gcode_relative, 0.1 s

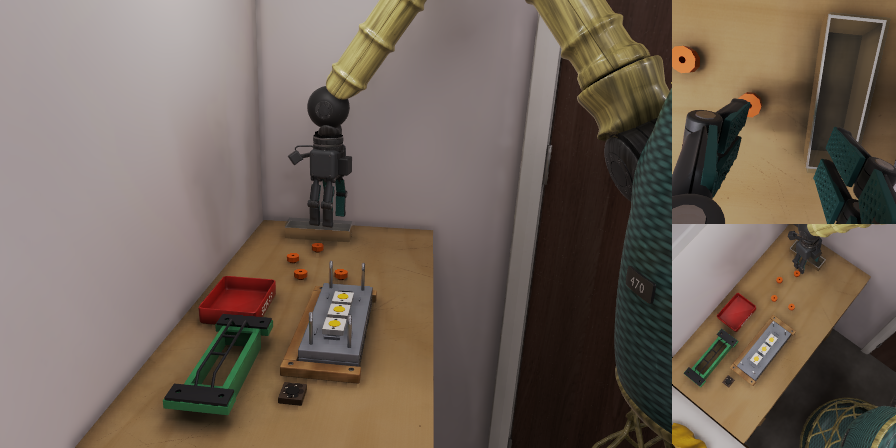R 582 -550 954, 0 1 -100, -39 -92 -1, 68. Camera 631 663 1364, -5 -94 -34, -100 5 1

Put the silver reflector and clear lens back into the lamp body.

G91 G1 X0.2 Y-14.8 Z-2.4 A0.0 B0.0 C3.0 S67.5
